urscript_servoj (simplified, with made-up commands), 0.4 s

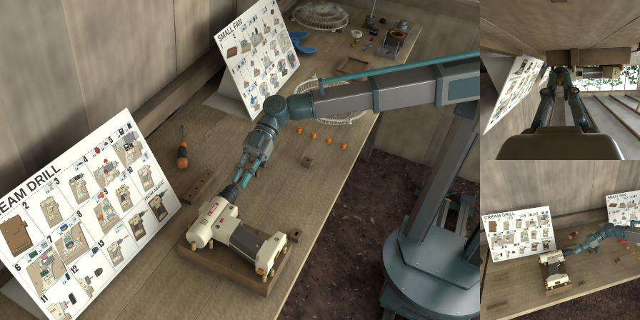R joints 63 74 136 136 70 -59 85, 571 -632 74, 91 -1 -42, 1 100 0, 11. Torso joints 703. Base. Camera 1345 -276 920, -67 -31 -67, -46 89 5
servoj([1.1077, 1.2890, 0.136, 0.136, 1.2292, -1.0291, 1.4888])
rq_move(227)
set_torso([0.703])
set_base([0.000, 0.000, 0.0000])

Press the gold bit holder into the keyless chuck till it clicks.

servoj([1.1105, 1.2873, 0.136, 0.136, 1.2338, -1.0335, 1.4839])
rq_move(254)
set_base([0.000, 0.000, -0.0005])
